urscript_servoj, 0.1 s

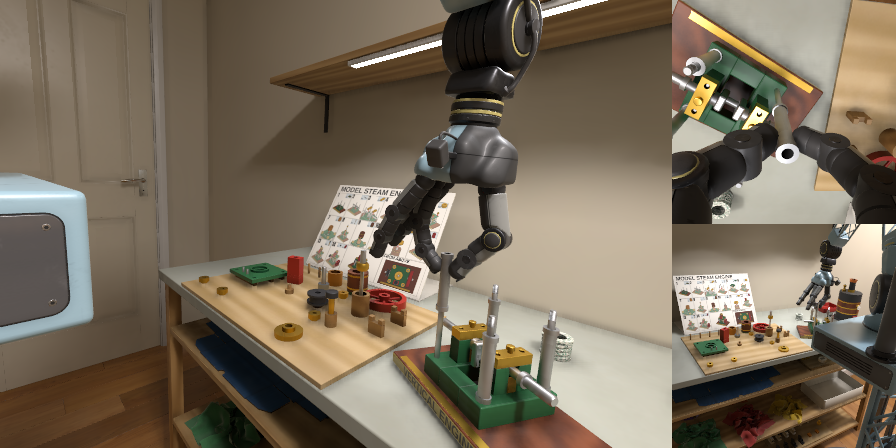R joints 42 26 24 123 -9 35 -102, 555 -173 989, 1 9 -100, 2 100 9, 8, tips 0 -16 175, 30 95 176, 0 15 177, -30 108 170. Torso joints 546. Camera 132 -349 1096, 73 66 -15, 68 -74 5
servoj([0.7416, 0.4464, 0.4240, 2.1435, -0.1580, 0.6154, -1.7731])
rq_move(241)
set_thumb([0.000, -0.016, 0.175])
set_index([0.030, 0.095, 0.176])
set_middle([0.000, 0.015, 0.177])
set_ring([-0.030, 0.108, 0.170])
set_torso([0.546])

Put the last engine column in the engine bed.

servoj([0.7168, 0.4915, 0.3987, 2.1531, -0.1883, 0.5617, -1.7478])
rq_move(255)
set_thumb([0.000, 0.013, 0.159])
set_middle([0.000, -0.029, 0.149])
set_ring([-0.030, 0.109, 0.170])
